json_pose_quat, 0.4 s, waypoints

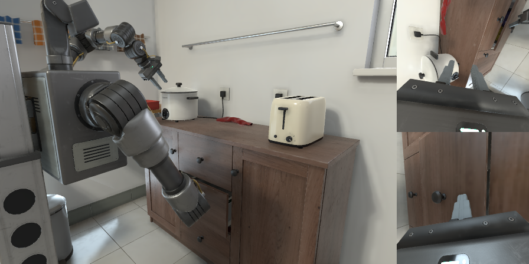R 623 -3 499, 82 33 -46, 43 17 89, 0. L 578 178 1049, 67 -6 -74, -74 7 -67, 40. Base. Camera -224 -755 1080, 74 64 -23, 65 -76 -1
{"right": {"position": [0.623, -0.003, 0.499], "rotation": [0.291, 0.478, 0.707, 0.431], "gripper": 0.000}, "left": {"position": [0.578, 0.178, 1.049], "rotation": [0.245, -0.627, 0.690, -0.265], "gripper": 0.040}, "base": [0.000, 0.000, 0.000]}

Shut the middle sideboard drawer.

{"right": {"position": [0.637, -0.006, 0.498], "rotation": [0.294, 0.479, 0.706, 0.431]}}
